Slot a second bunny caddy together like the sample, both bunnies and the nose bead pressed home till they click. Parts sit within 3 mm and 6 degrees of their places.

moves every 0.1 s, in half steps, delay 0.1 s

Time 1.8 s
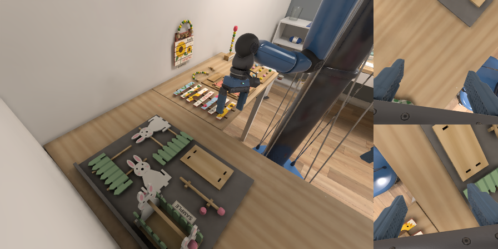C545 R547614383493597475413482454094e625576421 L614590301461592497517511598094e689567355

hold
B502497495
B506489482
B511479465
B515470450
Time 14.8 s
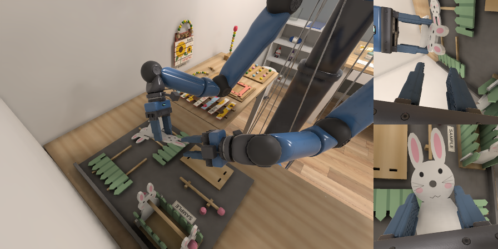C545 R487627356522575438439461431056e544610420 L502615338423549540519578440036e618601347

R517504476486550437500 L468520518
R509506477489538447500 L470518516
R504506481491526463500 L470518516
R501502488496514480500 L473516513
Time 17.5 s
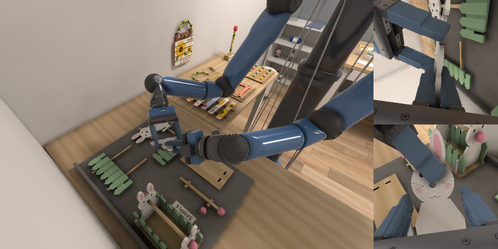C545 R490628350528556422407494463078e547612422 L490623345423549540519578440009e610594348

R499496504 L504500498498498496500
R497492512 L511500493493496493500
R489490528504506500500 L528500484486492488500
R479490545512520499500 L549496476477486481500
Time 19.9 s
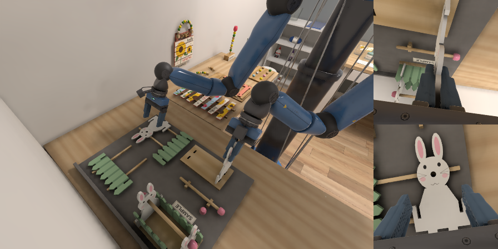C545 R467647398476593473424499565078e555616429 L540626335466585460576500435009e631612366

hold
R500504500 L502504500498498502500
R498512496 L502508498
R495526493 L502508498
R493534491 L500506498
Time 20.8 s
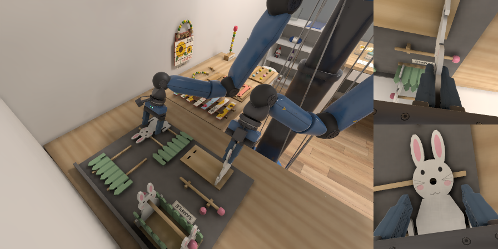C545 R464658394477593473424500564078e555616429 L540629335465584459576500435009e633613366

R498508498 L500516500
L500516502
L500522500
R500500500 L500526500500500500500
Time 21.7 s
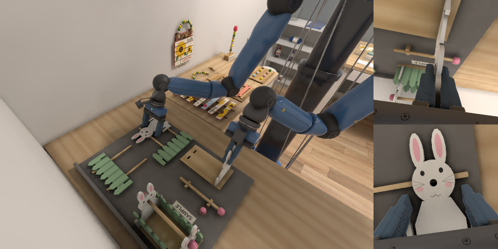C545 R465658394476593473424499565078e555616429 L540630335465584458576500436009e633613366

L500500500
hold
hold
hold
hold
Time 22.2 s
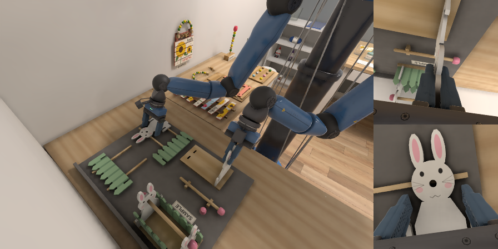C545 R464658394476593473424499565078e555616429 L540630335465584458576500436009e633613366

R500500500500500500460 L500500500500500500526
R500500500500500500460
R500500500500500500460
R500500500500500500460
R500500500500500500460
R500500500500500500490
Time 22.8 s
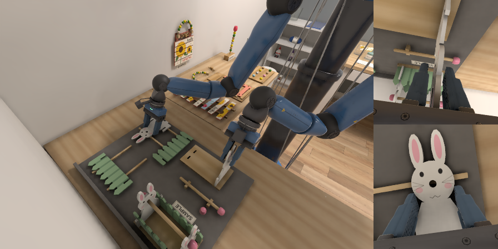C545 R464659394476593473424499565056e555616429 L540630335465584458576500436035e633613366

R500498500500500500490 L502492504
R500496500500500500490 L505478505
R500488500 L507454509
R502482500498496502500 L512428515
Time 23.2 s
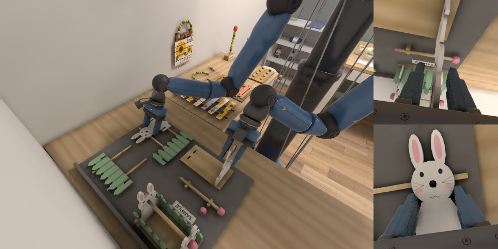C545 R464658394477593473424500565056e555616428 L541627335465584458576500436035e632612367

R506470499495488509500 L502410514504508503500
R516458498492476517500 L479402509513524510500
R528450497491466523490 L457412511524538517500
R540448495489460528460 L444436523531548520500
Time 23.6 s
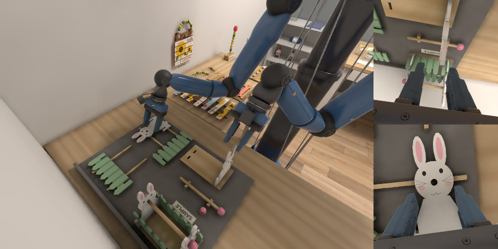C545 R467650394472590466416495554057e560617431 L538607338456584469568509427035e624608363

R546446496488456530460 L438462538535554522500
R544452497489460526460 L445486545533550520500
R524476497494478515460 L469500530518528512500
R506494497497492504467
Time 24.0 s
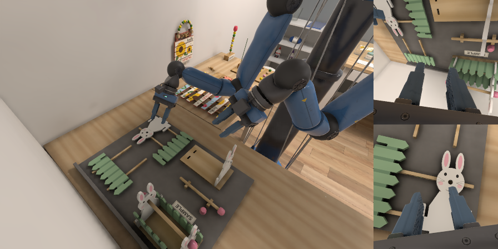C545 R476640393467580450406480529026e569620433 L527600346440579507536535413035e621605357

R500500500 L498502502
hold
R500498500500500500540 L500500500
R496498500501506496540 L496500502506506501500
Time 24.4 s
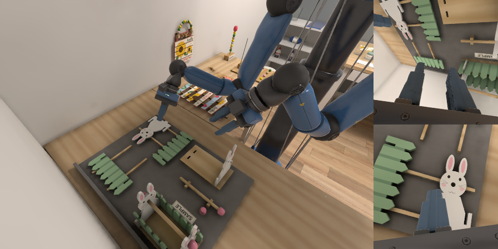C545 R476640393468580449406480528000e569620434 L526601346439579508534536413035e621605357

R491500505505514489540 L487502510513514504500
R479506513507524479540 L470510518521526507500
R472514518513534472540 L455516528529536510500
R468520518514540470540 L444520535536542512500
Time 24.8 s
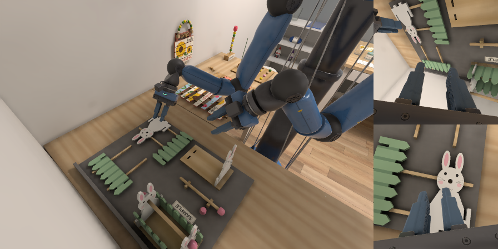C545 R473641395471585457409489540036e562618432 L522602349439574527520547414035e619603353

R472524516513540472534 L438520538538544513500
R481524508510528481500 L444518539538542515500
R492522499507514489500 L454514536534538516500
R498512498 L473508525526528513500
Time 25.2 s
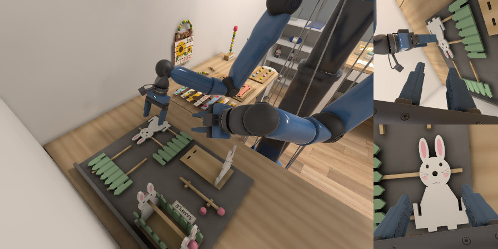C545 R467646397478593471420500560077e555616429 L509606358447556564489570429035e611595347

L488502514517518508500
L497500506509510505500
hold
hold
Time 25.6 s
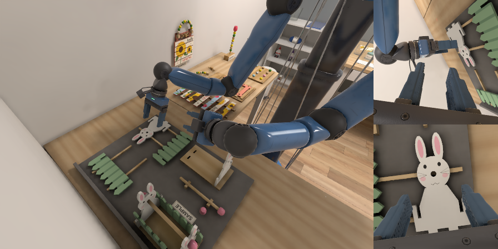C545 R467647397478593472421500561077e555616429 L506607360452545576476576440035e608591345

hold
hold
hold
L502500500
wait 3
R498506498
R498512496
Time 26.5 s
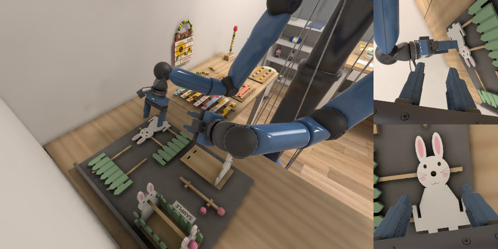C545 R467647397478593472421500561077e555616429 L506607360452545575476576439035e608591345

R495524493
R493534489
R490538487
R490536487
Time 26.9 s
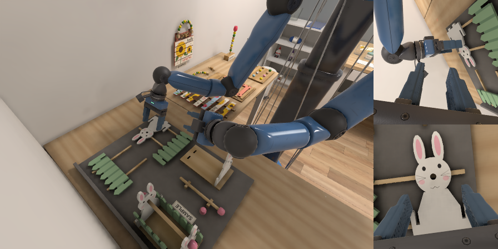C545 R466653395478593472421500561077e554615429 L506607360452545575476576439035e608591345

R495528491
R498516496
R500506498
R500500500
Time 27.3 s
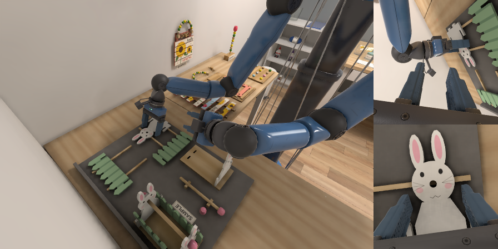C545 R464659393478593472421500561077e554615428 L506607360452545575476576439035e608591345

hold
hold
R500500500498502500460
R500500500500502500460
R500500500500500500460
